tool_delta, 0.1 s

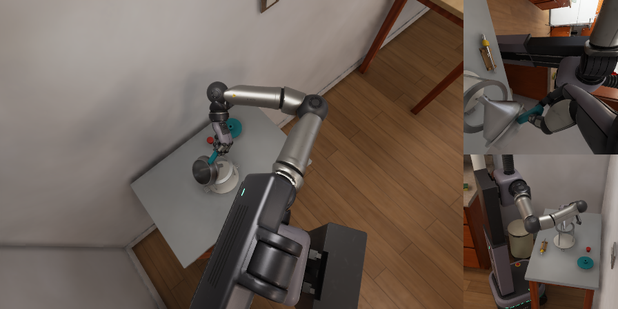R -146 838 323, -51 76 -40, 62 0 -78, 5, tips 13 27 104, 13 51 104, 6 38 53, -9 36 48. Base. Camera 1113, -11 93 34, 99 11 0

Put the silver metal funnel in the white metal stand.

R536500493500501500495t504529486i506472486m500500501r500500500 B500500500
